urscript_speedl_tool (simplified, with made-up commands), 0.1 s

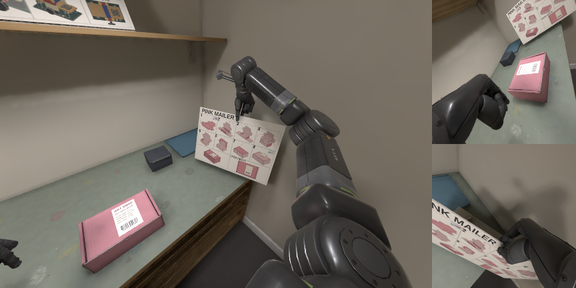R 115 284 630, -10 98 -18, 46 21 86, 0, tips 15 38 124, 23 49 125, 7 50 124, -10 43 56, -22 42 51. L -438 415 110, 4 97 26, -16 26 -95, 0, tips 21 -44 81, 17 -48 125, 6 -44 75, -10 -41 66, -22 -39 59. Base. Head -41 33. Camera 592, 2 57 82, 100 -3 0

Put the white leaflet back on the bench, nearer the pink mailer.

right: speedl(in_tool([0.021, -0.079, 0.014, -0.01, -0.14, -0.59]), a=5)
right: rq_move(255)
right: set_thumb([0.000, 0.000, 0.000])
right: set_index([0.000, 0.000, 0.000])
right: set_middle([0.000, 0.000, 0.000])
right: set_ring([0.000, 0.000, 0.000])
right: set_little([0.000, 0.000, 0.000])
left: speedl(in_tool([0.000, 0.000, 0.000, 0.00, 0.00, 0.00]), a=5)
left: rq_move(255)
left: set_thumb([0.000, 0.000, 0.000])
left: set_index([0.000, 0.000, 0.000])
left: set_middle([0.000, 0.000, 0.000])
left: set_ring([0.000, 0.000, 0.000])
left: set_little([0.000, 0.000, 0.000])
set_base([0.000, 0.000, 0.00])
set_head([0.00, 0.00])
